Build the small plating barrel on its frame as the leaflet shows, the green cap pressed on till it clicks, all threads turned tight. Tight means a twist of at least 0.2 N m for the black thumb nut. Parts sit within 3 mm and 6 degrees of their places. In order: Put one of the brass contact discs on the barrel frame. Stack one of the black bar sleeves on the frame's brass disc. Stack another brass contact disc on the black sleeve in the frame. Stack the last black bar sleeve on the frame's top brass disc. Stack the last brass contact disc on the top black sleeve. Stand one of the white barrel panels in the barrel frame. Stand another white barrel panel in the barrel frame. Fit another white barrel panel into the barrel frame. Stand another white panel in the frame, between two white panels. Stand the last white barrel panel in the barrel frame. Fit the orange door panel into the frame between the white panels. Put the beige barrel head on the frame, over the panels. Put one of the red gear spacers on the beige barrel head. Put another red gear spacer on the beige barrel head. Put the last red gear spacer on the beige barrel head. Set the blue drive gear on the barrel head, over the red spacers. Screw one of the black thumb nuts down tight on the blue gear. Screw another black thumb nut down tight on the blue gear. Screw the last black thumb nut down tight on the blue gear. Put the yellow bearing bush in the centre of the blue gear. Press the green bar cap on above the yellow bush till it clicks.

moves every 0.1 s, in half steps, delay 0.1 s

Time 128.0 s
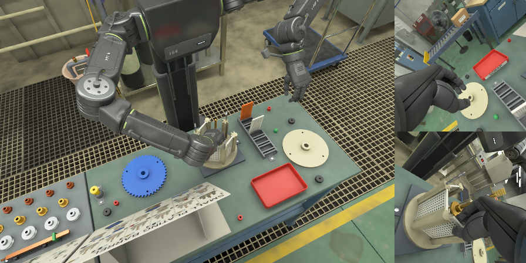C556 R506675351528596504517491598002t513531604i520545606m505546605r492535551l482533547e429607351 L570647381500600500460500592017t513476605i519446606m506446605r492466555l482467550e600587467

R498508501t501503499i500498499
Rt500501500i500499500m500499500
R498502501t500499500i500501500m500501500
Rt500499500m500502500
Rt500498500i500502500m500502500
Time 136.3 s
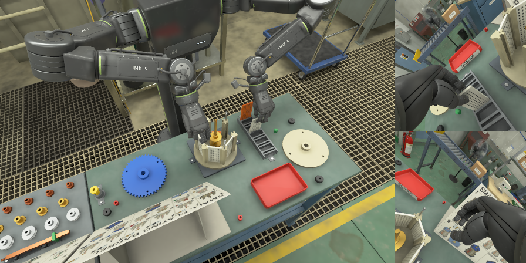C556 R495647345500600500540500408017t512524604i520554605m505554605r491534555l482532550e413581359 L550680384500600500461500592002t513469605i520454607m506453606r492466555l482467550e596601444

L500500503t500493497i499505498m500501499
Lt500492497r499500498l501500498
L500498503
L500482503m499502499r500500497
L498464501t501493498l500500498
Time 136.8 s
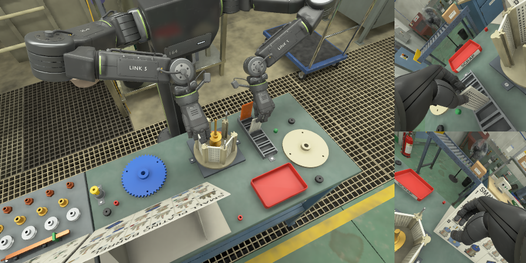C556 R495647345499600500540500408017t512524604i520554605m505554605r491534555l482532550e413581359 L550680384500600500461500592002t513468605i520455606m506454605r491466554l482467548e596601444

L497446500500504500500
L496436498500512500500
L491434489500524500500r500499499
L490438480500534500500e496456518
L486444473500542500500e495456514
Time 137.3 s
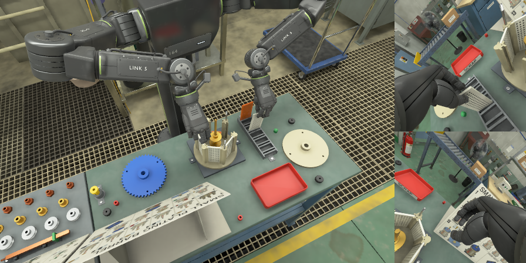C556 R495647345500600500540500408017t512524604i520554605m505554605r491534555l482532550e413581359 L549671383500600500466500594001t513468605i520455606m505454605r492466552l482467547e597596447

L484446467500546500500
L480446465500548500500
L478446461500550500500
L476446463498550501500
L475446461498550501500
